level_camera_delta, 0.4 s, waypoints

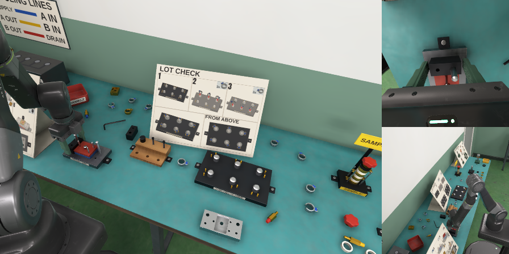R -396 678 615, 0 100 0, 35 0 94, 68. Base. Camera 716, 4 68 73, 100 -5 0

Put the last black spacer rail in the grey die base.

R500489501500500500506 B500500500
